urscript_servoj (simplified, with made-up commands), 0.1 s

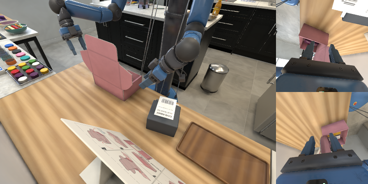R joints 12 25 83 29 -109 -83, 583 -215 968, 5 46 -88, -99 15 2, 50. L joints 15 15 89 39 -102 -79, 541 196 936, 13 -60 -79, 96 28 -5, 50. Torso joints 749. Base. Camera 926 447 1293, -59 -44 -68, -62 79 2
right: servoj([0.2063, 0.4434, 1.4457, 0.5120, -1.8953, -1.4521])
right: rq_move(120)
left: servoj([0.2573, 0.2587, 1.5542, 0.6767, -1.7860, -1.3730])
left: rq_move(119)
set_torso([0.749])
set_base([0.000, 0.000, 0.0000])

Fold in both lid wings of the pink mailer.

right: servoj([0.1735, 0.5428, 1.2800, 0.5016, -1.8917, -1.5880])
left: servoj([0.2917, 0.3709, 1.3798, 0.7049, -1.8277, -1.5661])
set_base([0.000, 0.000, -0.0002])
